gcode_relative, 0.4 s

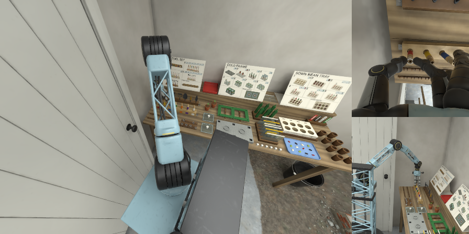R 538 -594 126, 1 0 -100, -98 -19 -1, 13, tips 0 -20 176, 30 110 168, 0 17 178, -30 111 168. Base. Head -63 49. Camera -24 133 873, 30 -59 -75, -89 -45 0

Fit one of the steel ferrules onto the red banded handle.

G91 G1 X0.0 Y0.0 Z0.0 A0.0 B0.0 C0.0 S23.8
M100 (thumb) 0.0 -8.5 1.3
M100 (middle) 0.0 11.2 1.3
